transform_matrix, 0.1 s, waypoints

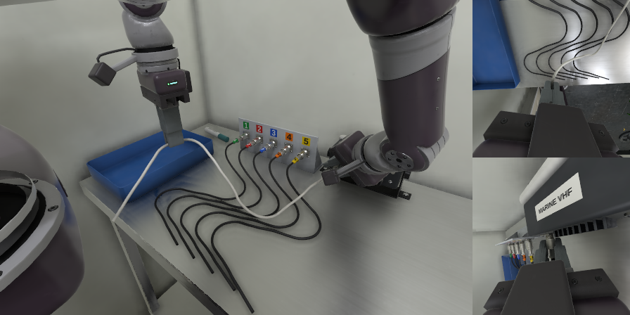R 600 -267 57, 52 56 -64, -6 -73 -68, 17. L 351 -36 182, 1 0 -100, -32 -95 0, 4. Base. Camera 91 -386 373, 68 54 -50, 59 -81 -6
right matrix: 0.852 -0.057 0.520 0.600 -0.392 -0.728 0.563 -0.267 0.347 -0.683 -0.643 0.057; gripper: 0.017
left matrix: 0.948 -0.317 0.005 0.351 -0.317 -0.948 -0.001 -0.036 0.006 0.000 -1.000 0.182; gripper: 0.004
base: 0.000 0.000 0.000

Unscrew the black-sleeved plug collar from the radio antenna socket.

right matrix: 0.866 -0.064 0.496 0.601 -0.220 -0.939 0.263 -0.265 0.449 -0.337 -0.827 0.058; gripper: 0.000
left matrix: 0.952 -0.307 0.004 0.352 -0.307 -0.952 -0.003 -0.036 0.005 0.001 -1.000 0.183; gripper: 0.000
